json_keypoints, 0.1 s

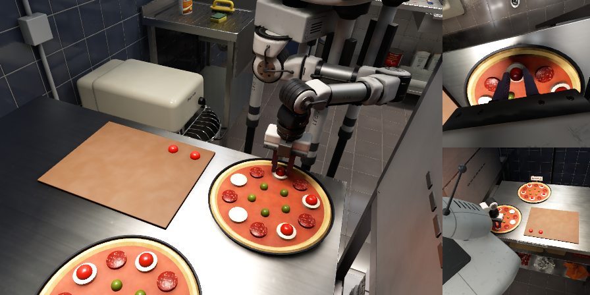R 470 279 38, 0 0 -100, -49 87 0, 28. Base. Camera 1020 640 614, -52 -58 -63, -76 64 4
{"arm": {"points": [470.0, 278.8, 158.1, 482.0, 258.3, 38.1, 458.6, 299.8, 38.1]}, "base": [0.0, 0.0, 0.000]}

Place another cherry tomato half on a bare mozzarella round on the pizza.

{"arm": {"points": [469.9, 278.7, 156.6, 485.6, 251.7, 36.6, 454.9, 306.3, 36.7]}, "base": [-0.1, 0.0, 0.000]}
